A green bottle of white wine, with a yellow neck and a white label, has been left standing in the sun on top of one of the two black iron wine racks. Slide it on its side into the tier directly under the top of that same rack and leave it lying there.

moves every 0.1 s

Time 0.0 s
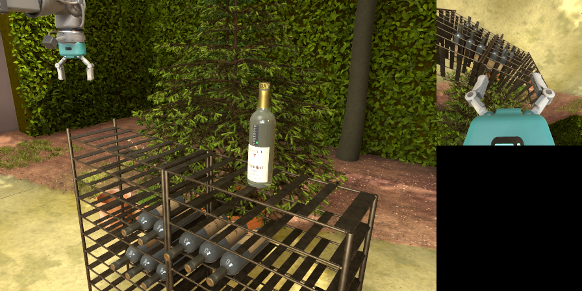C518 R409528474500600499401500511070e397479452

hold
R504500500500501500500
R509500500500504500500
R520500501500508500500
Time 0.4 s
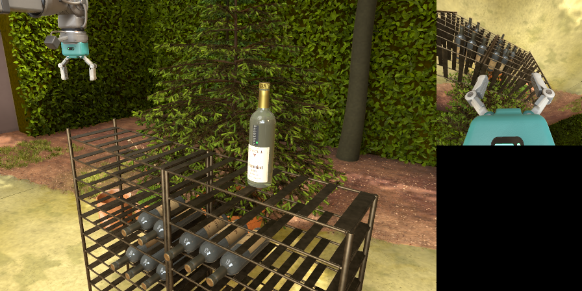C518 R412528474500600499401500515070e399479452

R533500502500512500500
R544500502500516500500
R551500502500519500500
R554500502500520500500
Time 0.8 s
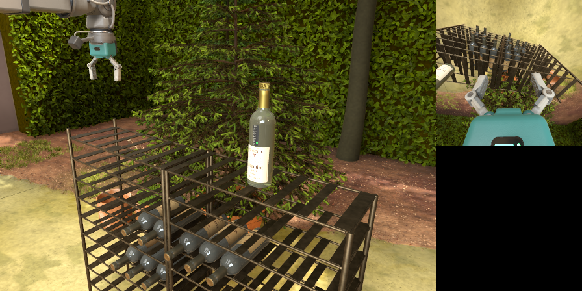C518 R432528475499600499408499539070e415479454

R555500502500520500500
R555500502500520499500
R555500503500520499500
R555500503500520499500
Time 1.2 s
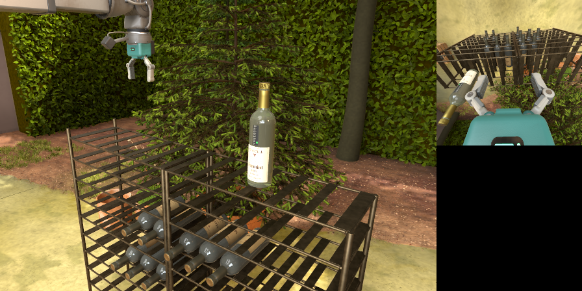C518 R456528475499600500424500566070e437479456

R555500502500520500500
R554500502500520500500
R554500502500520499500
R555500503500520499500
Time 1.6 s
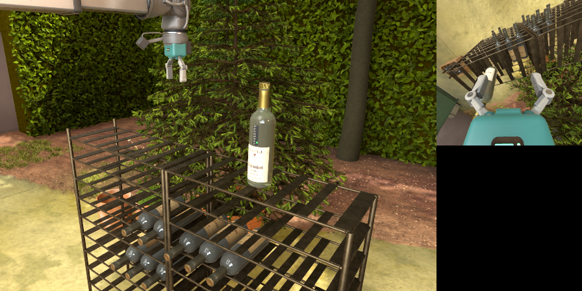C518 R480528476500600500448500585070e459479458

R554500503500520500500
R555500502500521500500
R555500502500521499500
R554500502500520499500
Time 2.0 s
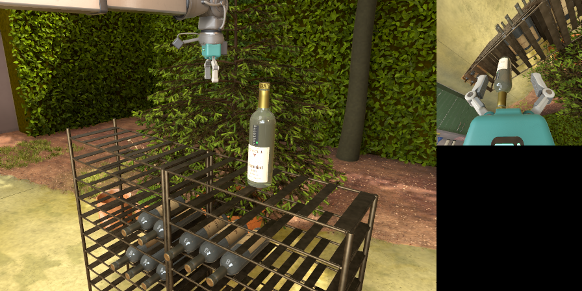C518 R501528476500600500474500596070e482479461

R554500502500520500500
R554500502500520500500
R554500503500520499500
R549500502500518499500
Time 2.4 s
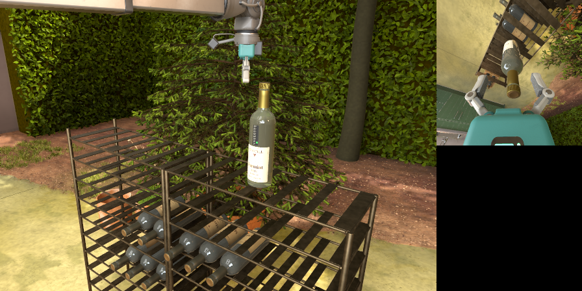C518 R528528477500600500508500600070e505479463

R540500502500514500500
R528500501500510500500
R517500500501507499500
R508499500
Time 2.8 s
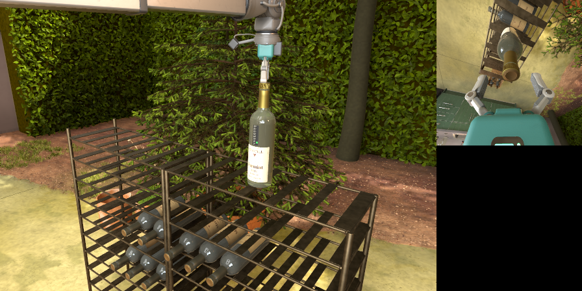C518 R539528477500600500522500598070e518479464

R502499500500501500500
R500500500
hold
hold
R500502500
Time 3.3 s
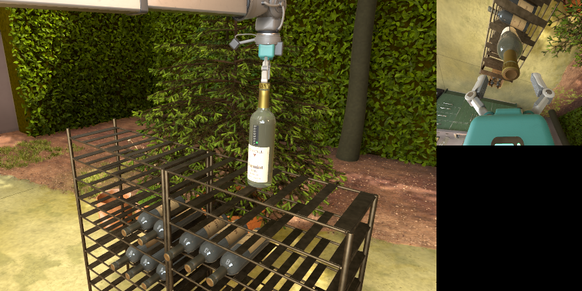C518 R540528477500600500522500597070e519479464

R500509500e500510500
R500518500e500517500
R500525500e500522500
R500527500e500522500
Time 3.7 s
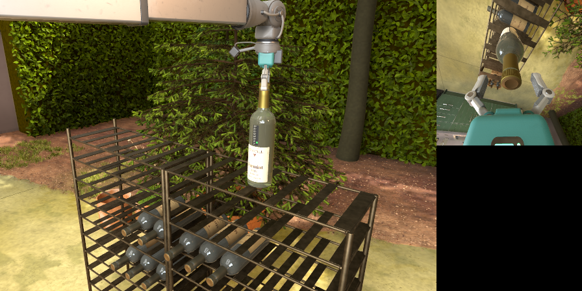C518 R540535477500600500522500598070e519486464

R500527500e500522500
R500524500e500522500
R500517500e500517500
hold
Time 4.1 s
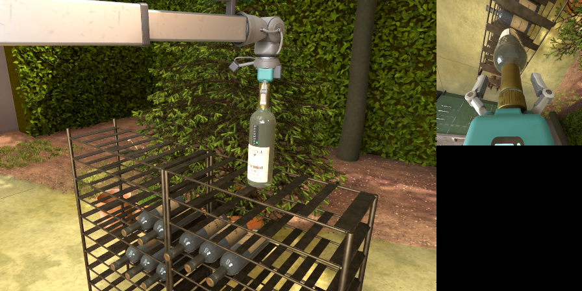C518 R540544478500600500522500598070e519495464

hold
hold
hold
R500500500500500500460
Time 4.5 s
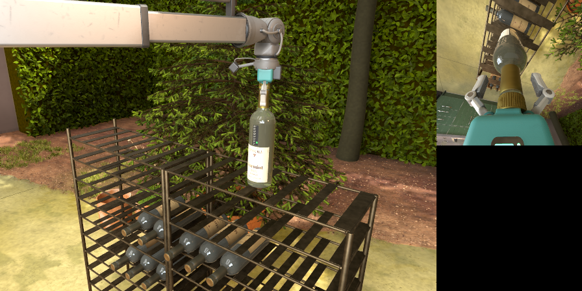C518 R540544477500600500522500598070e519495464

R500500500500500500460
R500500500500500500460
R500500500500500500460
R500500500500500500460
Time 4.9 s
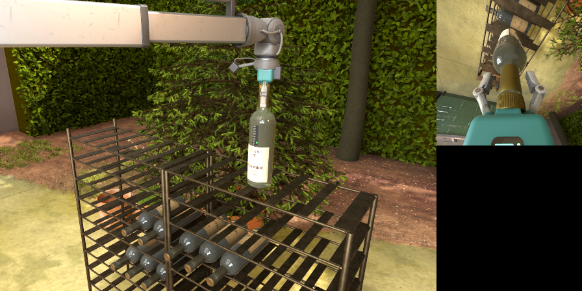C518 R540544478500600500522500598051e519495464

R500500500500500500460
R500500500500500500460
R500500499500500499490
R500500500500500499490
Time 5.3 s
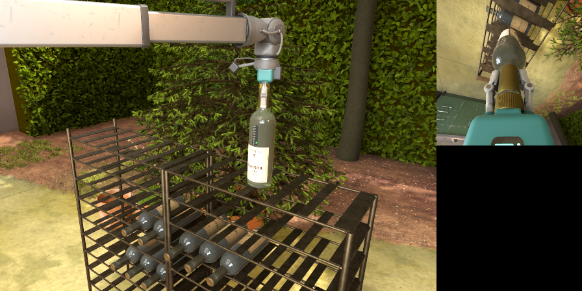C518 R540544478500600500522500598031e519495464

R500500500500500500490
R501500500500500500490
hold
hold
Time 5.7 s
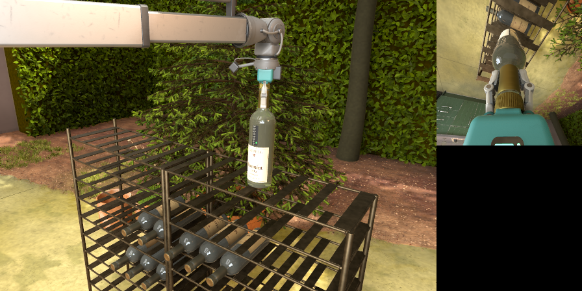C518 R540544478499600500522500598031e519495464

hold
hold
R500499500
R500495500e499495500
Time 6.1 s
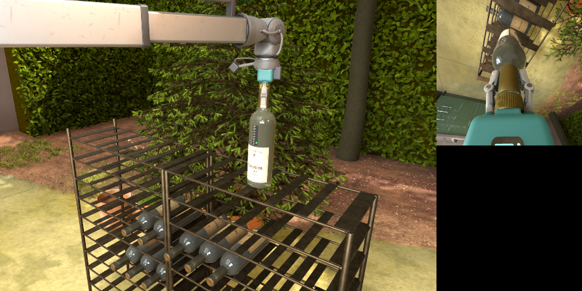C518 R540544478499600500522500598031e519495464

R500490499e499490500
R499488499e499490500
R498492498e500494500
R499494499
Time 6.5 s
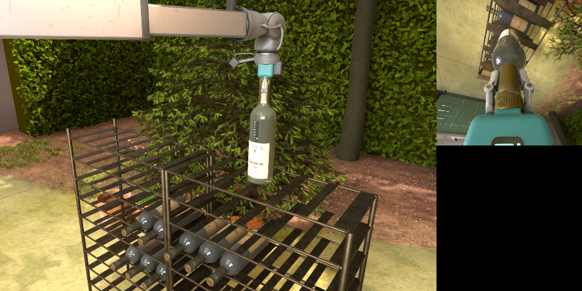C518 R540541478500600500522500598031e519492464

hold
hold
hold
hold
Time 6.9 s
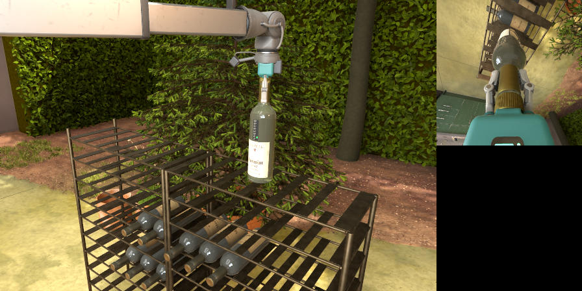C518 R540540478500600500522500598031e519491464

R496498496502501499500
R492498492504501499500
R485497484508502498500
R480497477512504497500e475504461
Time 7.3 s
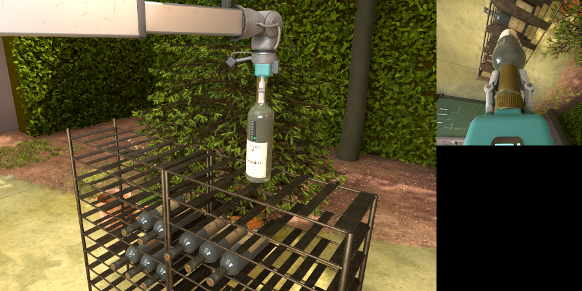C518 R537540475502600507524493597031e514491457

R475495471515505496500e468504450
R473492468516505496500e465503446
R474490466517505495500e463503444
R475489464517506495500e463503442
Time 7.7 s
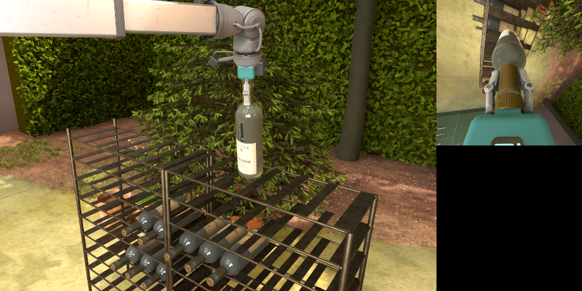C518 R527538464509596527529472591031e499491434

R476487464517506494500e462503443
R476484463518505494500e462503443
R477482461518505493500e461503442
R477480459518506493500e461503442
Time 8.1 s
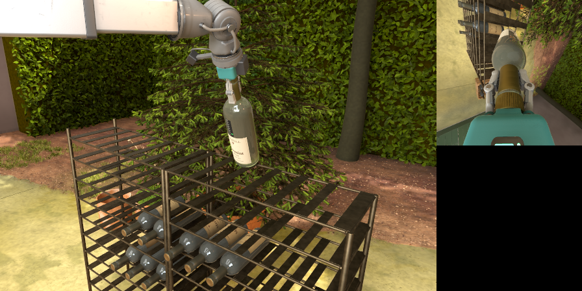C518 R517533448520585549533447579031e482491410

R478478458518506492500e460502443
R478475457518505491500e460502443
R479474455518505491500e461502444
R479473454518506491500e461502445
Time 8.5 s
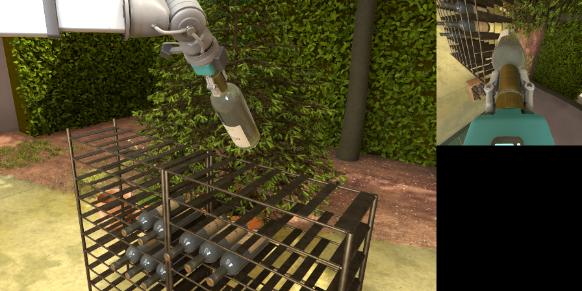C518 R506523427535566567531425559031e465491386

R480472454518506490500e462502448
R480471455517505490500e464502450
R480470455517505490500e465501453
R481472457516505490500e467501456
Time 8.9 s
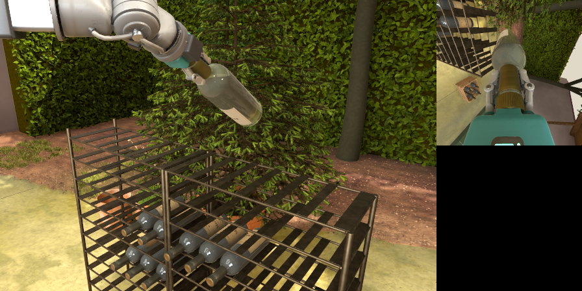C518 R497514407547546575524411539031e449491364

R484473462514504491500
R488476471512503493500
R492481481509502494500
R495485490507501495500
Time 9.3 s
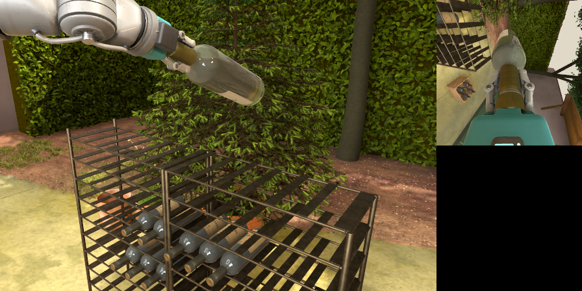C518 R491507394555533577519406527031e440491352

R497488496
hold
R499490500506500496500
hold
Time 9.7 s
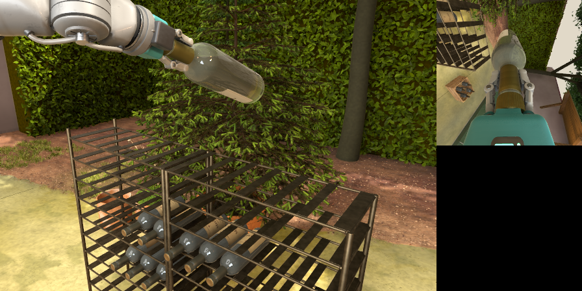C518 R491507393555531577518405526031e439492351

R499490500507499496500
hold
R499490500506500496500
Re498496500
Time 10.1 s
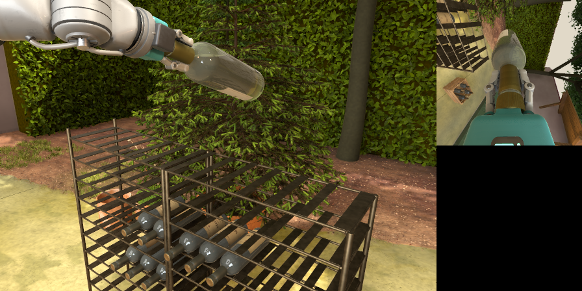C518 R491507393555529578517404524031e439493351

R498489500506500496500e499495500
Re500495499
R499490499e500495499
Re500495500
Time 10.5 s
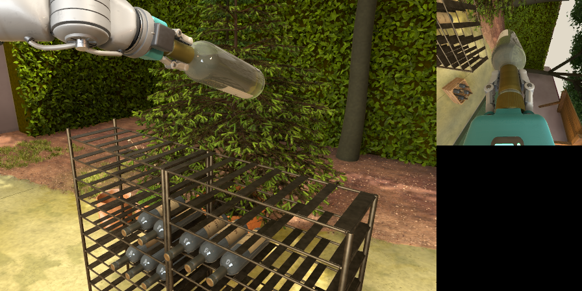C518 R491507393555528578516404523031e439493351

Re500495500
Re500495500
R499492500
R499495500
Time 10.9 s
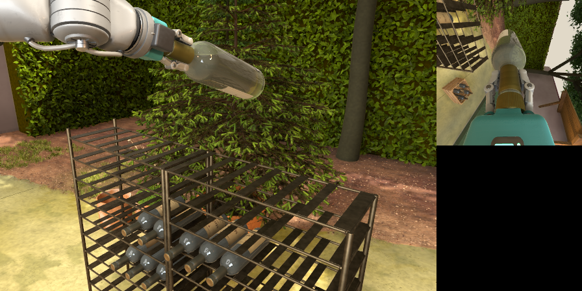C518 R491507393555528579516404523031e439493351

R499499499
R499502499505500496500
R499505500
R499507500
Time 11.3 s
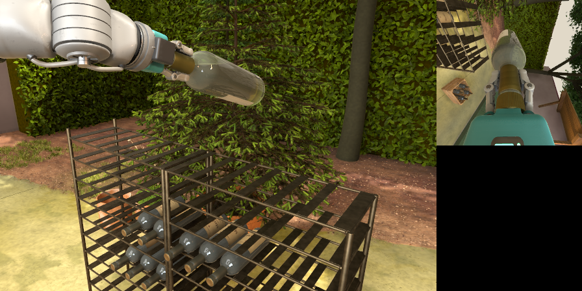C518 R491512393556527579515404522031e439499351

R499510500
R499513500e500516500
R499517500e500519500
R498519500e500522499
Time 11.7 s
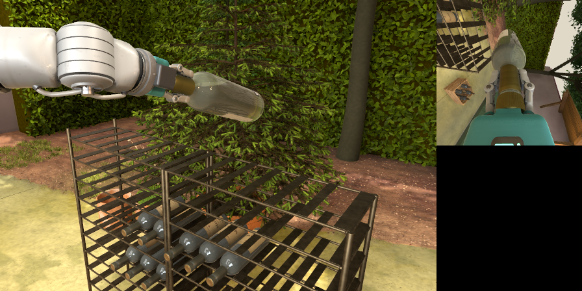C518 R491522393555528578516404523031e439508351

R498522499e500522500
R499522499e500522499
R499519500e500521499
R499516500e499522499
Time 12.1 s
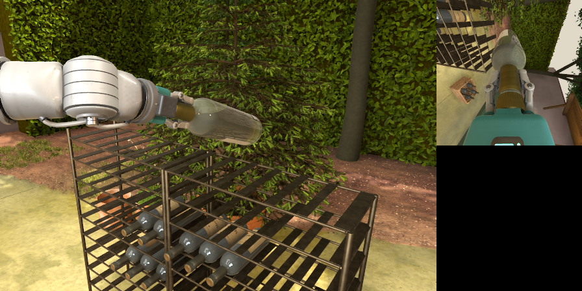C518 R491534393555532577518405526031e439518351

R499516500e499521499
R499517499e499521499
R499518499e499522499
R499518500e499522499
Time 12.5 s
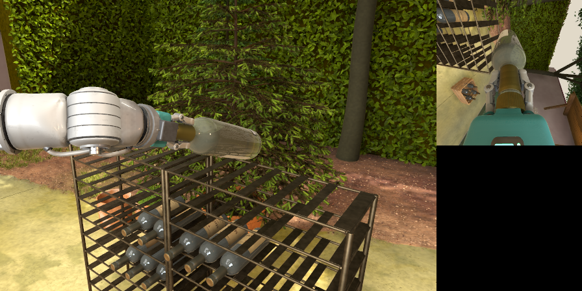C518 R491544393555531578518405526031e439528351

R499518500e499522499
R499518500e499522499
R499518499e499522499
R499518500e499522499
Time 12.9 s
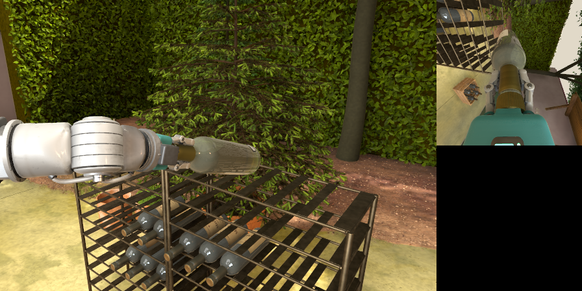C518 R491554393555531577518405526031e439538351

R499517500e499522499
R499517500e499522499
R499517499e499521498
R499518499e499522499
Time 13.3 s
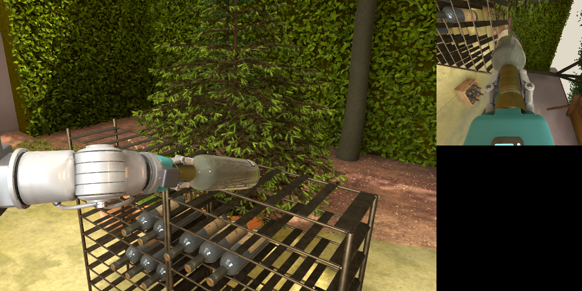C518 R491562393555531578518405526031e439548351

R499518500e499522499
R499517500e499522499
R499518500e499522499
R499517500e499522499
